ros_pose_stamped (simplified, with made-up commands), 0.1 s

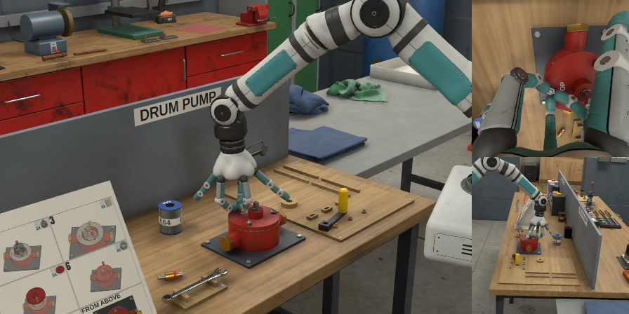R 634 15 918, -8 -4 -100, -24 97 -2, 12, tips 0 -14 133, 110 -36 132, 8 12 133, -8 11 133, -111 -36 131. Base. Camera -1 1384 1613, 40 -85 -35, -91 -42 -1
pose: {position: {x: 0.6335, y: 0.0153, z: 0.9182}, orientation: {x: 0.123, y: -0.991, z: 0.017, w: 0.042}}
gripper: {position: 0.0124}
thumb: {thumb_x: 0.0000, thumb_y: -0.0144, thumb_z: 0.1327}
index: {index_x: 0.1103, index_y: -0.0359, index_z: 0.1315}
middle: {middle_x: 0.0081, middle_y: 0.0117, middle_z: 0.1326}
ring: {ring_x: -0.0082, ring_y: 0.0114, ring_z: 0.1326}
little: {little_x: -0.1115, little_y: -0.0362, little_z: 0.1305}
base: {forward: 0.0000, left: 0.0000, turn_left: 0.000}

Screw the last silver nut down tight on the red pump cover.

pose: {position: {x: 0.6332, y: 0.0146, z: 0.9182}, orientation: {x: 0.105, y: -0.994, z: 0.016, w: 0.038}}
gripper: {position: 0.0000}
thumb: {thumb_x: 0.0000, thumb_y: -0.0095, thumb_z: 0.1328}
index: {index_x: 0.1127, index_y: -0.0366, index_z: 0.1291}
middle: {middle_x: 0.0051, middle_y: 0.0077, middle_z: 0.1326}
ring: {ring_x: -0.0052, ring_y: 0.0074, ring_z: 0.1326}
little: {little_x: -0.1126, little_y: -0.0369, little_z: 0.1293}
base: {forward: 0.0000, left: 0.0001, turn_left: 0.000}
